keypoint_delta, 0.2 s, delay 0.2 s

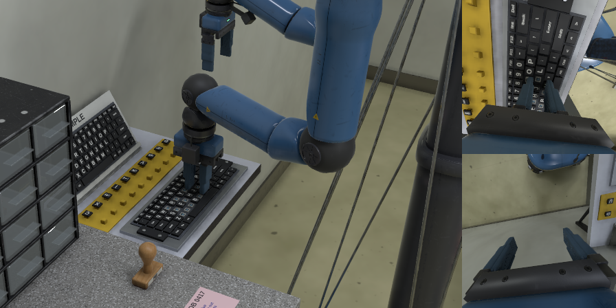R 6 806 1781, 0 100 0, -42 0 -91, 94. L -26 924 1385, 0 100 0, 91 0 -42, 25. Base. Camera 952, 3 52 85, 100 -5 0

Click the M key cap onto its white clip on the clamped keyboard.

R499500500 L495488521492501494508501504
